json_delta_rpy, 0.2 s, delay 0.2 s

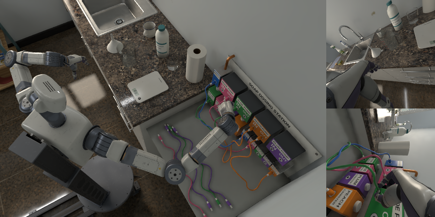R 557 -674 228, 61 -41 -68, 55 83 0, 7, tips 17 32 124, 16 63 125, 7 45 62, -10 43 56, -22 42 51. L 401 198 272, 0 0 -100, -100 0 0, 96, tips 15 12 123, 21 -106 124, 4 -106 125, -13 -107 122, -28 -104 102. Base. Camera -152 -688 1375, 42 26 -87, 47 -88 -4

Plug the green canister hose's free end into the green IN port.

{"right": {"grip": 0.10, "thumb": {"thumb_x": -1.1, "thumb_y": -0.8, "thumb_z": 1.0}, "index": {"index_x": 0.0, "index_y": 1.1, "index_z": 0.0}, "middle": {"middle_x": -0.5, "middle_y": -0.2, "middle_z": 4.1}, "ring": {"ring_x": 0.1, "ring_y": -0.1, "ring_z": 3.4}, "little": {"little_x": 0.4, "little_y": -0.6, "little_z": 2.6}}}
